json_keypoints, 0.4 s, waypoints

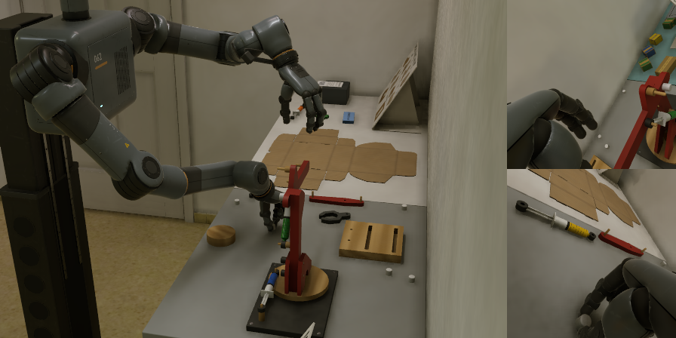R 476 205 18, 0 0 -100, 49 87 0, 3, tips 16 32 123, 24 58 125, 6 44 69, -13 40 61. L 570 66 382, 0 0 -100, -87 49 0, 62, tips 17 -7 124, 27 -86 125, 6 -86 125, -13 -40 66. Base. Camera 839 -1365 907, -24 88 -41, 97 25 -1
{"right": {"points": [475.5, 205.3, 138.5, 470.0, 195.4, 18.5, 481.2, 215.4, 18.5], "thumb": [15.8, 31.6, 123.2], "index": [24.5, 58.2, 125.0], "middle": [5.6, 43.8, 68.8], "ring": [-13.2, 40.0, 61.4]}, "left": {"points": [570.6, 65.6, 502.4, 534.6, 85.9, 382.6, 605.9, 45.8, 382.3], "thumb": [17.1, -7.4, 123.8], "index": [27.1, -85.7, 125.1], "middle": [5.6, -85.7, 125.1], "ring": [-13.1, -40.1, 66.5]}, "base": [0.0, 0.0, 0.000]}

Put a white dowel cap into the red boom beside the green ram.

{"right": {"points": [450.0, 187.1, 198.8, 469.2, 175.6, 80.5, 478.1, 193.5, 81.9], "thumb": [17.4, 38.6, 121.4], "index": [23.5, 51.3, 122.7], "middle": [5.6, 43.8, 64.9], "ring": [-13.2, 41.0, 58.7]}, "left": {"points": [570.7, 65.6, 502.4, 534.4, 86.0, 382.5, 606.3, 45.7, 382.2], "thumb": [17.2, -7.4, 123.8], "index": [27.3, -85.9, 125.1], "middle": [5.6, -85.9, 125.2], "ring": [-13.1, -40.1, 66.3]}}
